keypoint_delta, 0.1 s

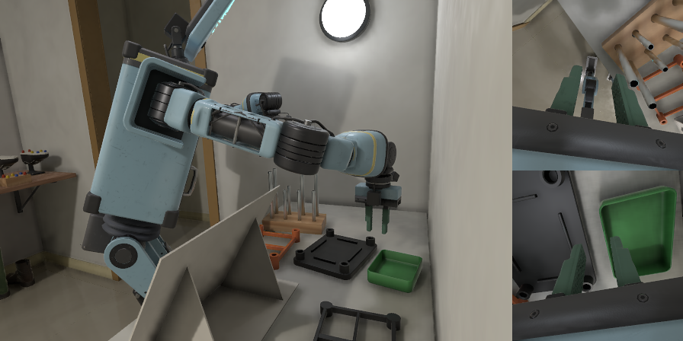R 317 347 838, -1 100 0, 81 1 -59, 30. L 59 184 1275, 0 100 0, 27 0 -96, 36. Base. Camera 1176, -1 19 98, 100 6 0

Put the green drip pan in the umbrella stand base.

R497531488501500501501500501 L500500500 B500500500
